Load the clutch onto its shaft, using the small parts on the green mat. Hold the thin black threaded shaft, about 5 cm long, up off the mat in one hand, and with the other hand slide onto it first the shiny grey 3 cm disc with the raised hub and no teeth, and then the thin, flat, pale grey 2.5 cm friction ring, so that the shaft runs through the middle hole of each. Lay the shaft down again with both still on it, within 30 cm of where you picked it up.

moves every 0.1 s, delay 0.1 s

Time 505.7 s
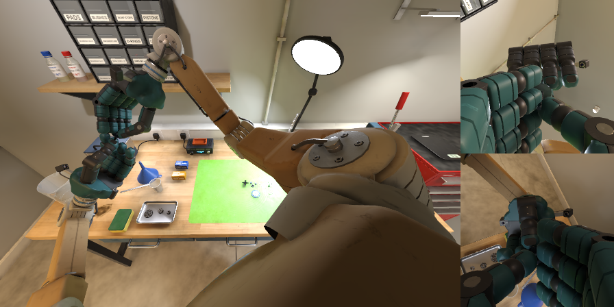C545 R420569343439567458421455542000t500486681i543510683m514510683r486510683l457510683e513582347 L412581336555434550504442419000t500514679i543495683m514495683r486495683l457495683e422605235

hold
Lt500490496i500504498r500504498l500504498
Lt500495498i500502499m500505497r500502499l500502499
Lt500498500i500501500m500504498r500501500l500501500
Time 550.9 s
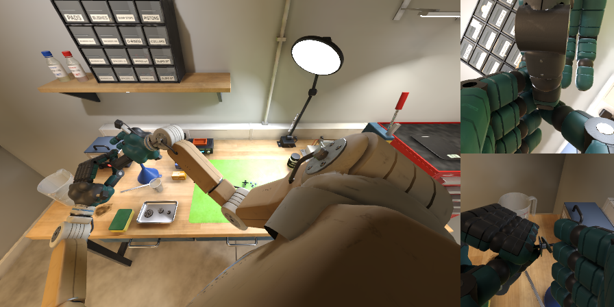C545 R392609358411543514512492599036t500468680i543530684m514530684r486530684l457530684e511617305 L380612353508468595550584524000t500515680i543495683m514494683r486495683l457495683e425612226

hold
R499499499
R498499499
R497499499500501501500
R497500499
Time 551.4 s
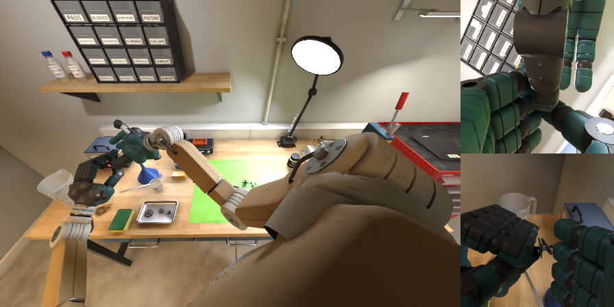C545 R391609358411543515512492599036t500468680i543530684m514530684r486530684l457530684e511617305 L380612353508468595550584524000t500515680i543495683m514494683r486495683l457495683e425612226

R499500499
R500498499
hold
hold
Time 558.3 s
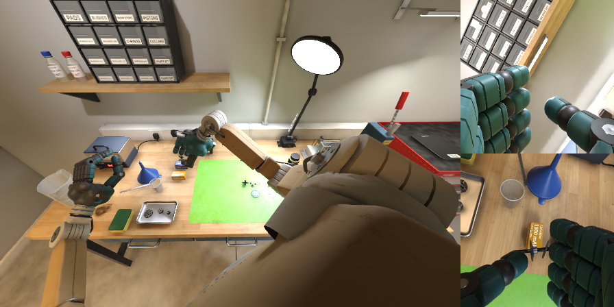C545 R450633376443581513485475596024t500475679i543525683m514525683r486525683l457525683e551611325 L380612353508468595550584524017t500523680i543481683m514481683r486481683l457481683e424612225

R535522506507495487500t500505499i500498500m500498500r500498500l500498500
R535521505507495488500t500507498i500497499m500497499r500497499l500497499
R536522505507495488500t500508497i500496499m500496499r500496499l500496499
R536522505506496489500t500510497
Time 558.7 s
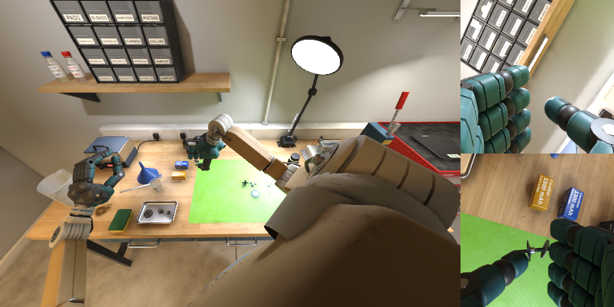C545 R466644379459589517472470591024t500475679i543525683m514525683r486525683l457525683e558611324 L380612353508468595550584524017t500523680i543481683m514481683r486481683l457481683e424612225

R535522505506497490500t500508497
R535523504506497490500t500507498i500497499m500497499r500497499l500497499
R535523504506497491500t500508497
R534522503505498492500t500507498
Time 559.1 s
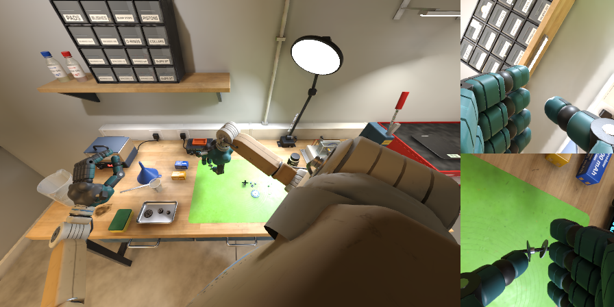C545 R482655382472593523461467586024t500475679i543525683m514525683r486525683l457525683e565612319 L380612353508468595550584524017t500523680i543481683m514481683r486481683l457481683e424612226

R531520502504499493500t500505498i500498499m500498499r500498499l500498499
R526516502503499494500t500503498
R519511501502499495500t500502499i500499500m500499500r500499500l500499500
R512507500502500497500 L500498498
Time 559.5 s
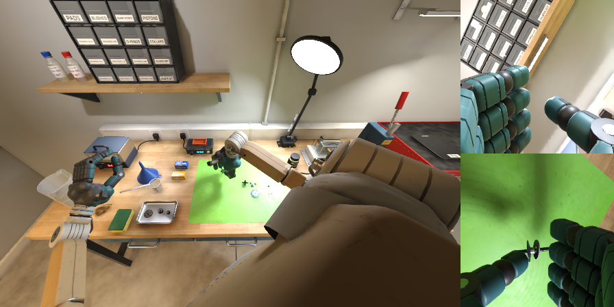C545 R495664384481594528455466583024t500475679i543525683m514525683r486525683l457525683e572612314 L380612353508468595550584524017t500523680i543481683m514481683r486481683l457481683e424612226

hold
R501499499
R500497499
hold
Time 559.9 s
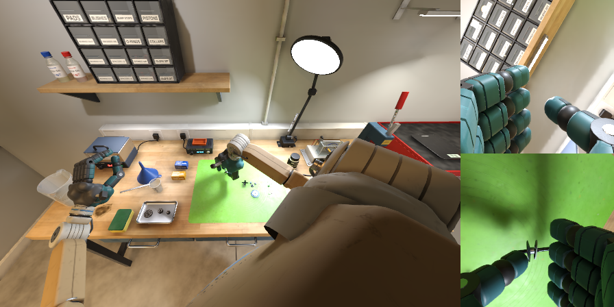C545 R498667385483594530454466582024t500475679i543525683m514525683r486525683l457525683e573613313 L379612353508468595550584524017t500523680i543481683m514481683r486481683l457481683e424612226

hold
hold
R500499499498501499500
R500499500495503498500
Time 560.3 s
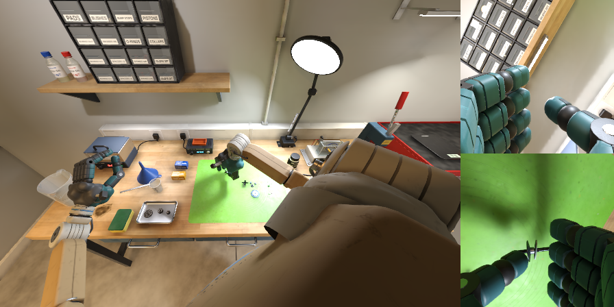C545 R498666385483594530454466582024t500475679i543525683m514525683r486525683l457525683e573613313 L380612353508469595550584524017t500523680i543481683m514481683r486481683l457481683e424612226

R499501501492505497500
R500502501490506496500
R499502501489507496500t500503499
R500502502488508495500
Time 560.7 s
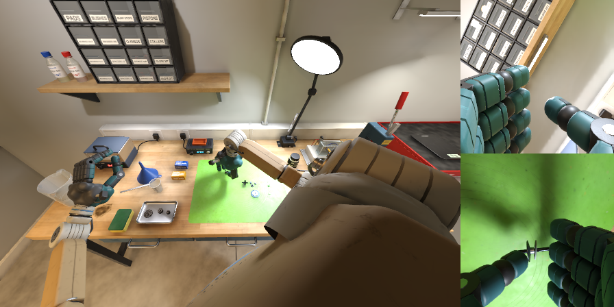C545 R498668386489597520459477588024t500475679i543525683m514525683r486525683l457525683e567612318 L379612353508469595550584524017t500523680i543481683m514481683r486481683l457481683e424612226

R500502502488508495500
R500501501488507496500
R500502501488507496500t500505499i500498499m500498499r500498499l500498499
R500502501489507495500t500502499i500499499m500499499r500499499l500499499
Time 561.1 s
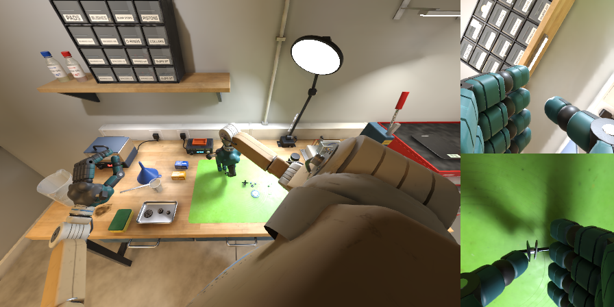C545 R498670387497600502469497595024t500475679i543525683m514525683r486525683l457525683e558609326 L380612353508469595550584524017t500523680i543481683m514481683r486481683l457481683e424612225

R499501500492506496500
R500499500495504498500
Ri500499500r500499500l500499500
hold
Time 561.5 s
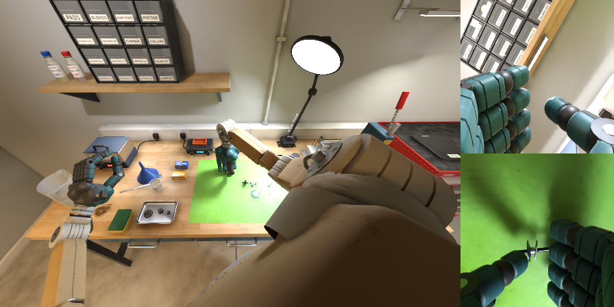C546 R498672387503599488478512597024t500475679i543525683m514525683r486525683l457525683e551606331 L380612352508469595550584524017t500523680i543481683m514481683r486481683l457481683e424612225

hold
hold
hold
hold
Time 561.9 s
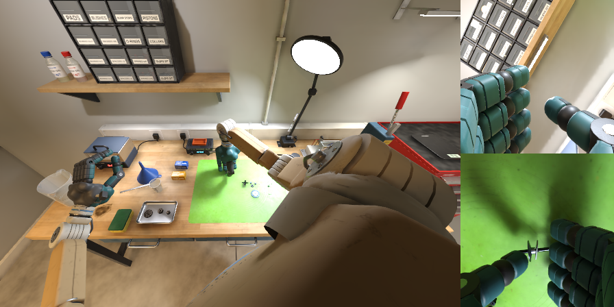C545 R499671387503599488478512597024t500475679i543525683m514525683r486525683l457525683e550606331 L380612352508468595550584524017t500523680i543481683m514481683r486481683l457481683e424612225

hold
hold
R500500498
R500501498
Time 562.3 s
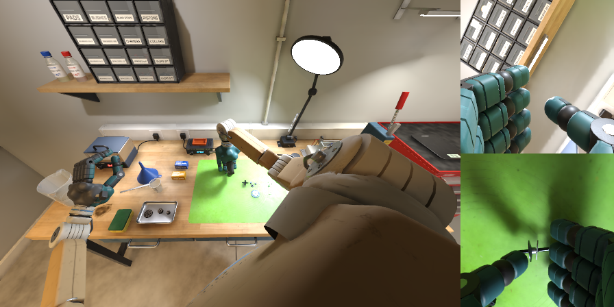C546 R499671387503599488478512597024t500475679i543525683m514525683r486525683l457525683e550606331 L380612352508468595550584524017t500523680i543481683m514481683r486481683l457481683e424612225

R500502498
R500501499
R500500498
hold
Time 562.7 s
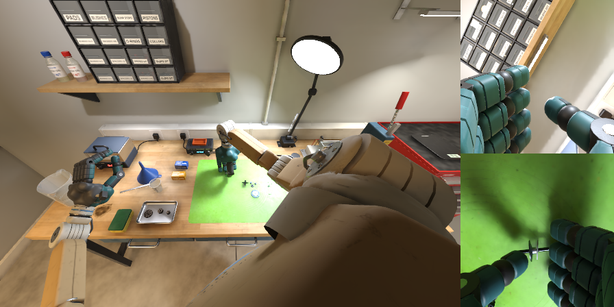C545 R498673387502599488478512597024t500475679i543525683m514525683r486525683l457525683e550606331 L380612352508469595550584524017t500523680i543481683m514481683r486481683l457481683e424612225

hold
hold
hold
hold
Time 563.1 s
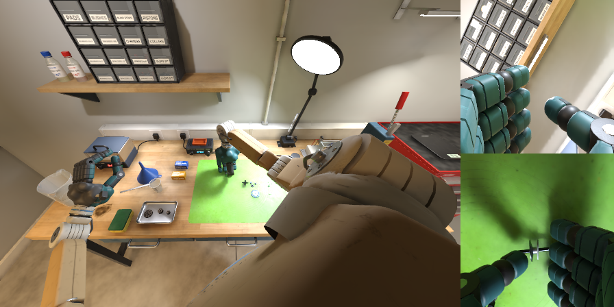C545 R498673387502599488478512597024t500475679i543525683m514525683r486525683l457525683e550606331 L380612352508468595550584524017t500523680i543481683m514481683r486481683l457481683e424612225

R500498499
hold
R500499499
hold
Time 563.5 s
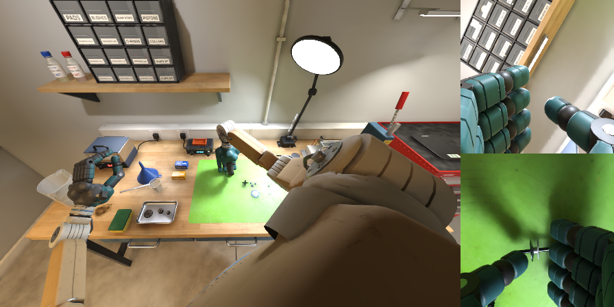C545 R498673387503599488478512597024t500475679i543525683m514525683r486525683l457525683e550606331 L380612352508468595550584524017t500523680i543481683m514481683r486481683l457481683e424612225

hold
hold
hold
hold
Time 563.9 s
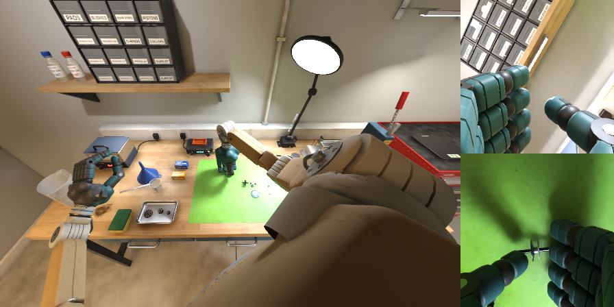C545 R498674387503599488478512597024t500475679i543525683m514525683r486525683l457525683e550606331 L380612352508468595550584524017t500523680i543481683m514481683r486481683l457481683e424612225

hold
R500499498
hold
R501499498
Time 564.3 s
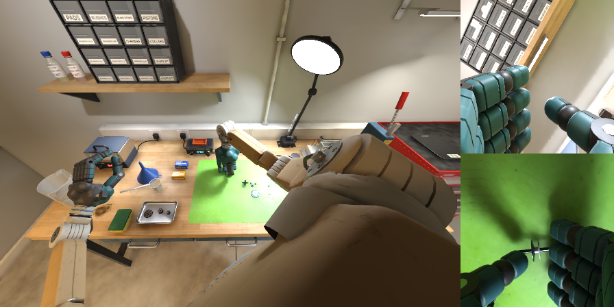C545 R498674387503599488478512597024t500475679i543525683m514525683r486525683l457525683e550607331 L380612352508468595550584524017t500523680i543481683m514481683r486481683l457481683e424612225

hold
hold
hold
hold
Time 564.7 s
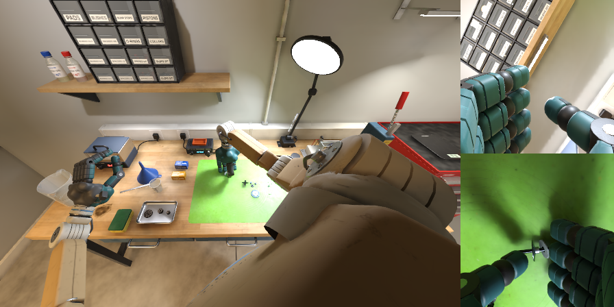C545 R498674387502599488478512597024t500475679i543525683m514525683r486525683l457525683e550607331 L380612352508468595550584524017t500523680i543481683m514481683r486481683l457481683e424612225

hold
R500499498
hold
hold
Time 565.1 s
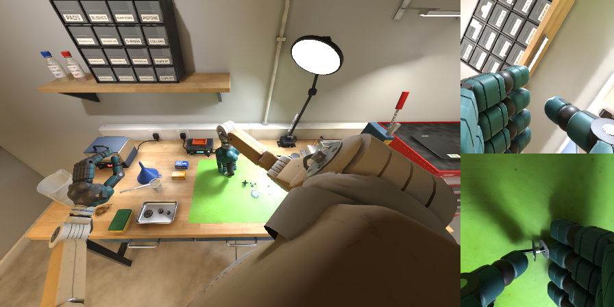C545 R498674387503599488478512597024t500475679i543525683m514525683r486525683l457525683e550607331 L380612352508468595550584524017t500523680i543481683m514481683r486481683l457481683e424612225

hold
R500499499
R500500499
Rt500504500i500498500m500498500r500498500l500498500
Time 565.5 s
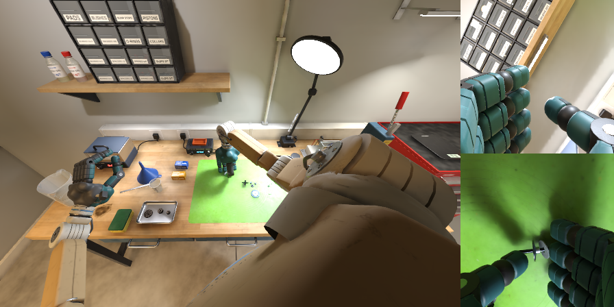C545 R498674387502599488478512597024t500475678i543525683m514525683r486525683l457525683e550607331 L380612353508468595550584524017t500523680i543481683m514481683r486481683l457481683e424612225

Rt500506498m500497499
Rt500507498i500497499r500497499l500497499
Rt500509497i500496499m500496499r500496499l500496499
Rt500510497m500495499
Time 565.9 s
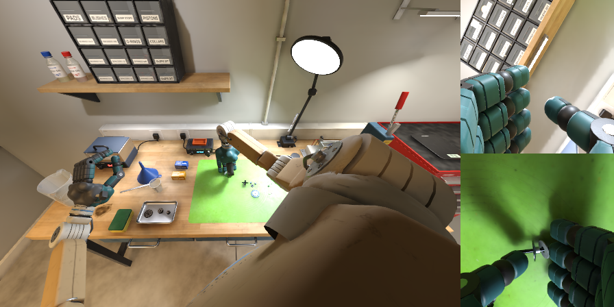C545 R498674388502599488478512597024t500475679i543525683m514525683r486525683l457525683e549607331 L380612353508468595550584524017t500523680i543481683m514481683r486481683l457481683e424612226

Rt500511497i500495499r500495499l500495499
R500500499498500499500
R500499500496500499500t500511496
R499499501494500498500
R500500501492500498500
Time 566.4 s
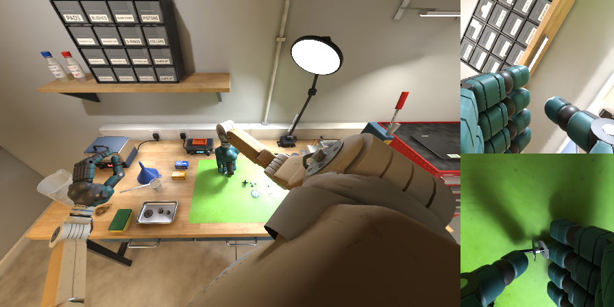C545 R498674388504599484478517596024t500475679i543525683m514525683r486525683l457525683e547605333 L380612353508469595550584524017t500523680i543481683m514481683r486481683l457481683e424612226

R499500501491500498500
R499499501492500498500t500510497i500496499r500496499l500496499
R499499501493500498500t500511496i500495498m500495498r500495498l500495498
R500499500494500498500t500506498i500497499m500497499r500497499l500497499
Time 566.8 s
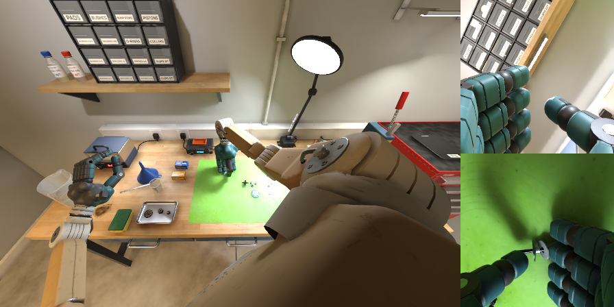C545 R498675389507595471478530593024t500475679i543525683m514525683r486525683l457525683e539600338 L380612353508469595550584524017t500523680i543481683m514481683r486481683l457481683e424612225

R500498499496500499500t500502499i500499499m500499499r500499499l500499499
hold
R500498498500500500500
Ri500499500m500499500r500499500l500499500
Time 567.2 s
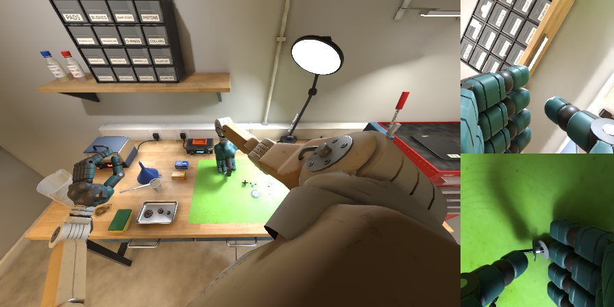C546 R498675389508593465479536591024t500475679i543525683m514525683r486525683l457525683e533596341 L380612352508469595550584524017t500523680i543481683m514481683r486481683l457481683e425613225

hold
hold
Rt500503500
hold
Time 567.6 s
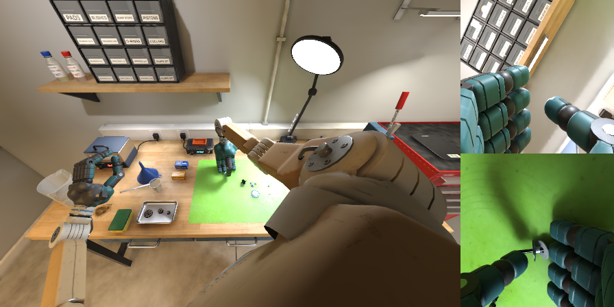C546 R498675390508593465479536591024t500475679i543525683m514525683r486525683l457525683e533596341 L380612352508468595550584524017t500523680i543481683m514481683r486481683l457481683e424613225

hold
Rt500504499
R501498497i500498500m500498500r500498500l500498500
Rt500505498
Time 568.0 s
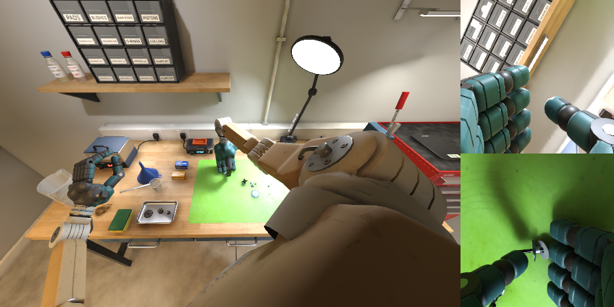C546 R498675390508593465479536591024t500475679i543525683m514525683r486525683l457525683e533596341 L380612352508468595550584524017t500523680i543481683m514481683r486481683l457481683e424612225

Rt500503499
Rt500498500i500501500m500501500r500501500l500501500
Rt500495501i500503500m500503500r500503500l500503500
Rt500494501
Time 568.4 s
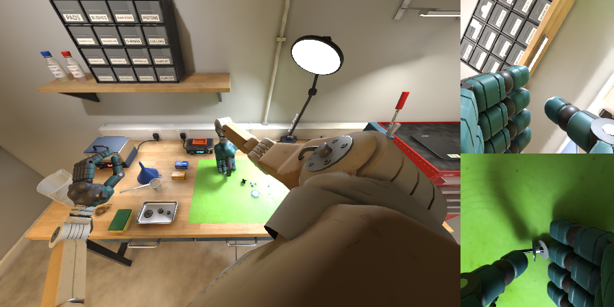C546 R498675390508593465479536591025t500474679i543525683m514525683r486525683l457525683e533596341 L380612352508468595550584524017t500523680i543481683m514481683r486481683l457481683e424612225

hold
Rt500496501i500503501m500504501r500503501l500503501
R500497498t500496501m500505501l500504501
Ri500503500r500504500
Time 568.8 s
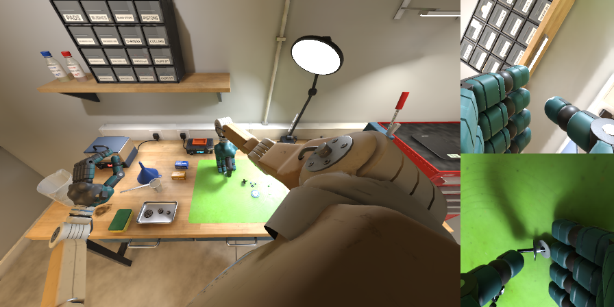C545 R498675390508593465479536591032t500470680i543527683m514527683r486527683l457527683e533596341 L380612352508468595550584524017t500523680i543481683m514481683r486481683l457481683e424612225

Rt500498500i500502500m500505500l500504500
Rr500503500l500504500
Ri500501500
hold
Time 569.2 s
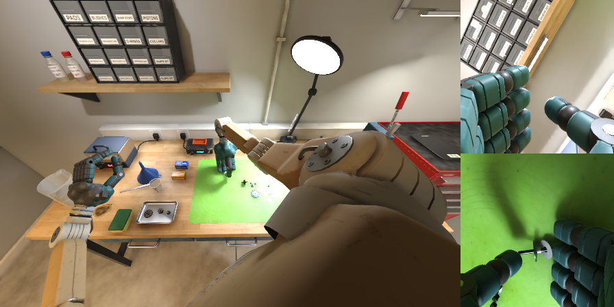C545 R498675390508593465479536591036t500467680i543529683m514529683r486529683l457529683e533596341 L380612353508468595550584524017t500523680i543481683m514481683r486481683l457481683e424612225

Rm500504501
Rr500502501
hold
Rl500503501
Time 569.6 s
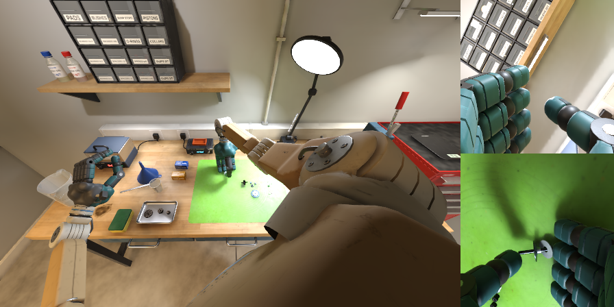C545 R498675390508593465479536591037t500467680i543530683m514530683r486530683l457530683e533596342 L380612353508468595550584524017t500523680i543481683m514481683r486481683l457481683e424612225

hold
hold
Ri500500501
hold
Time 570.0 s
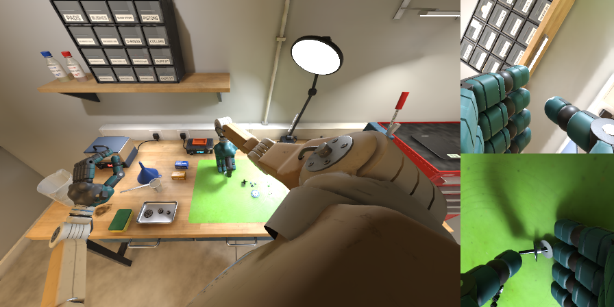C545 R498675390508593465479536591037t500467680i543530683m514530683r486530683l457530683e533596342 L380612353508468595550584524017t500523680i543481683m514481683r486481683l457481683e424612226

Rm500503501
hold
R500497499
R500495499
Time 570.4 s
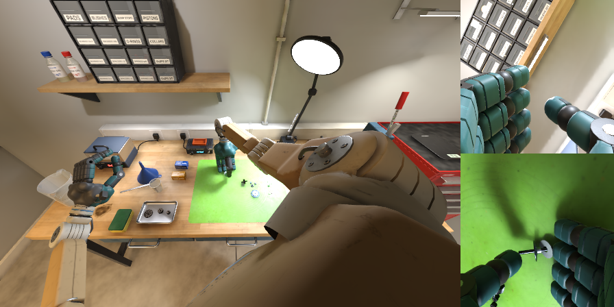C545 R498675390508593465479536591037t500467680i543530684m514530684r486530684l457530684e533596342 L380612353508468595550584524017t500523680i543481683m514481683r486481683l457481683e424612226

R500492500
R500489500i500499500m500499500r500499500l500500499
R500486501l500499499
R499483501i500499499m500499499r500499499
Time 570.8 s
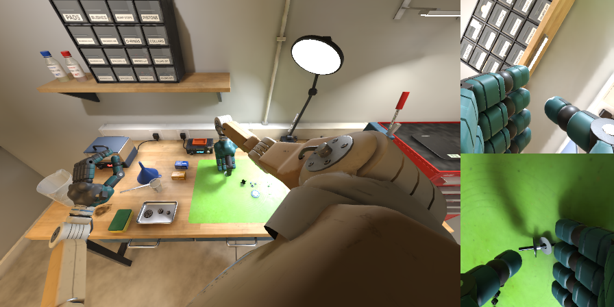C546 R498672390508593465479536591038t500467680i543531684m514531684r486531684l457531684e533595342 L380612352508469595550584524017t500523680i543481683m514481683r486481683l457481683e424612225

R499479501
R500474502
R500475502
R499480501
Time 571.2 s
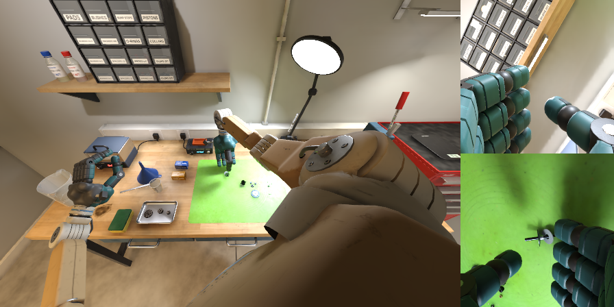C546 R497663392508594466479535591037t500467680i543530683m514530683r486530683l457530683e535594343 L380612352508468595550584524017t500523680i543481683m514481683r486481683l457481683e424613225

R500488499
R500493498
R501497497
hold
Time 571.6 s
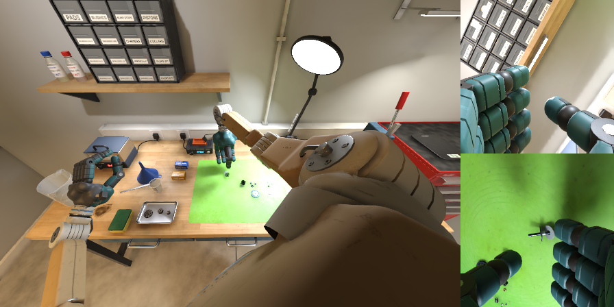C546 R497659393508593465479536591037t500467680i543530683m514530683r486530683l457530683e535592345 L380612352508468595550584524017t500523680i543481683m514481683r486481683l457481683e424612225

hold
hold
R501498497501502499500
R501498497502504499500
R501498496504507498500
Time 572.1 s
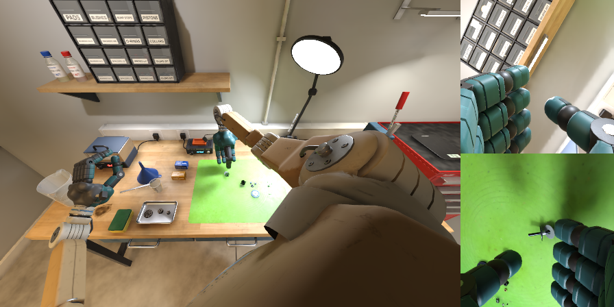C546 R497660393508594466481535592037t500467680i543530683m514530683r486530683l457530683e536592344 L380612352508468595550584524017t500523680i543481683m514481683r486481683l457481683e424613225

R502498496506510497500
R503499494507513496500
R502499493507515495500
R502500492507516496500
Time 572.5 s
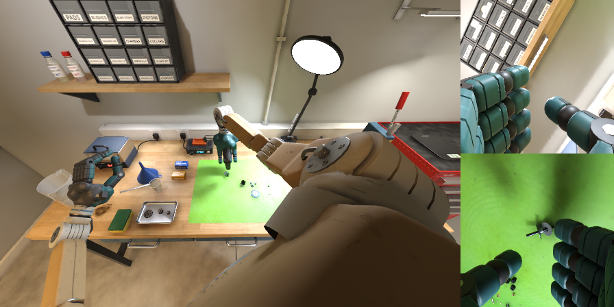C546 R498660391508596473499527596037t500467680i543530683m514530683r486530683l457530683e541596342 L380612352508468595550584524017t500523680i543481683m514481683r486481683l457481683e424613225

R503500492507516496500
R504500492506516496500
R502500492506516497500
R502500492505517497500
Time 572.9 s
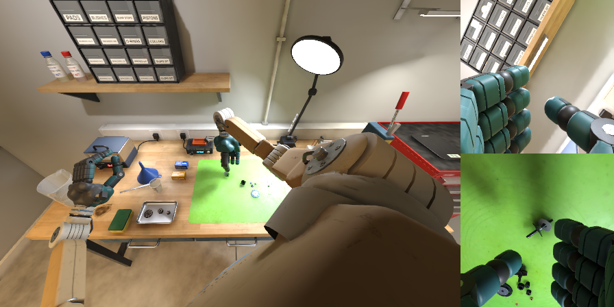C546 R499660389508598481524516596037t500467680i543530683m514530683r486530683l457530683e546600338 L380612352508468595550584524017t500523680i543481683m514481683r486481683l457481683e424612225

R503500491505517498500
R503499490505517498500
R503500490504517498500
R502500491503517498500
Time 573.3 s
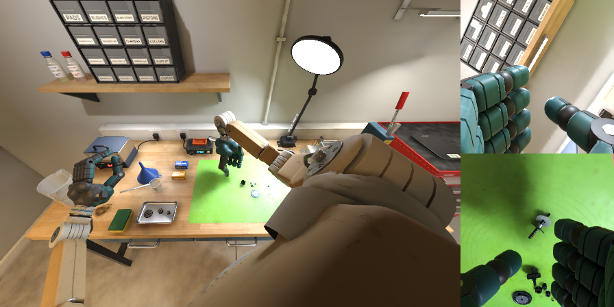C546 R500661386508599487549507587037t500467680i543530683m514530683r486530683l457530683e551604334 L380612352508468595550584524017t500523680i543481683m514481683r486481683l457481683e424612225

R502500491504518498500
R502500490504518499500
R502500489503517499500
R503500490503517499500
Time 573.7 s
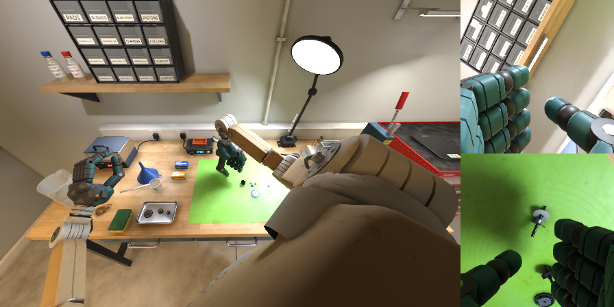C545 R501662382507599491571501570037t500467680i543530683m514530683r486530683l457530683e554606331 L380612352508468595550584524017t500523680i543481683m514481683r486481683l457481683e424612225

R502500490503518499500
R502500489503518500500
R502500489503517500500
R502500489503517500500
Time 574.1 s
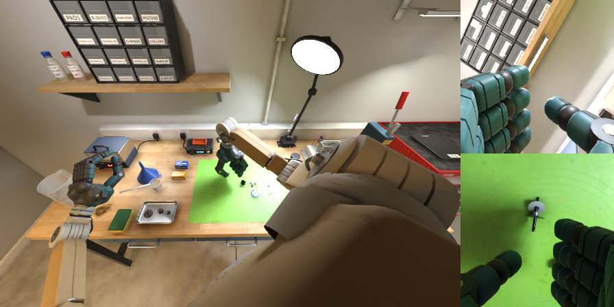C545 R502663378506600494587498548037t500467680i543530683m514530683r486530683l457530683e558608327 L380612353508468595550584524017t500523680i543481683m514481683r486481683l457481683e424612225

R502500489502518500500
R502500488502518500500
R502500488502518500500
R502499488502518500500
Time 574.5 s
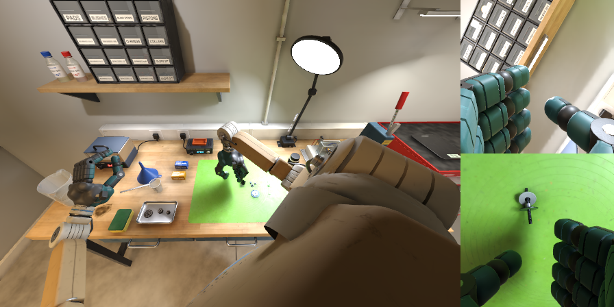C545 R502663374504600497597497522037t500467680i543530683m514530683r486530683l457530683e561610323 L380612353508468595550584524017t500523680i543481683m514481683r486481683l457481683e424612226

R502499488502517500500
R502500488502517501500
R502501488501517501500
R501500489501515501500
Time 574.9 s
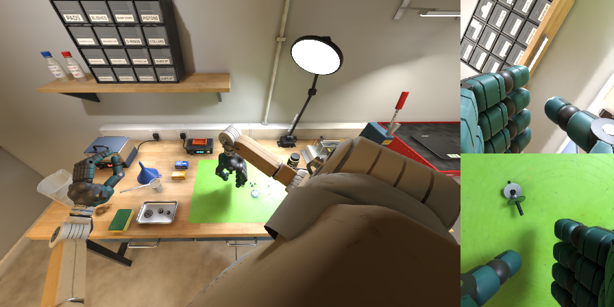C545 R503664369503600499600497495037t500467680i543530683m514530683r486530683l457530683e564612319 L380612353508468595550584524017t500523680i543481683m514481683r486481683l457481683e424612226

R501499490501513501500
R501499493501510500500
R501499495500506500500
hold
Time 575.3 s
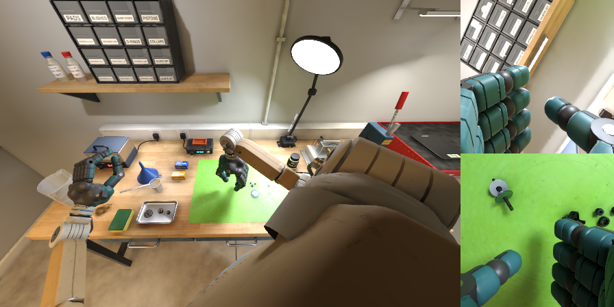C545 R503665366502600500597498477037t500467680i543530683m514530683r486530683l457530683e566613317 L380612353508468595550584524017t500523680i543481683m514481683r486481683l457481683e424612226

hold
hold
R500502498
R501506497
R501510496
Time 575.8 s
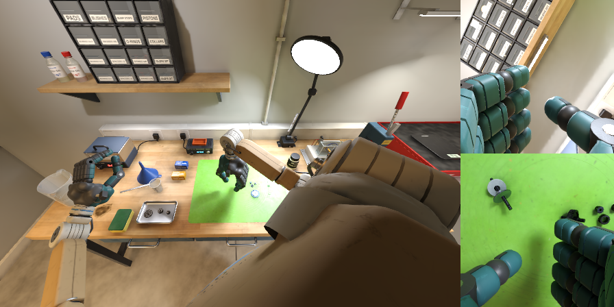C545 R504665366502600499597498476037t500467680i543530683m514530683r486530683l457530683e566613316 L380612353508468595550584524017t500523680i543481683m514481683r486481683l457481683e424612226

R501511497
R502510497
R502508497
R503504498
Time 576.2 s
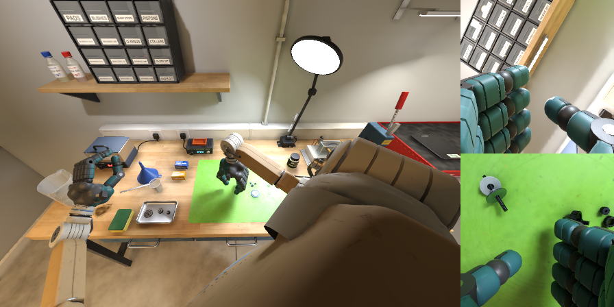C545 R504671365502600499597498476037t500467680i543530683m514530683r486530683l457530683e566615313 L380612353508469595550584524017t500523680i543481683m514481683r486481683l457481683e424612226

R505501498
R505498498
R505496497
R505496498
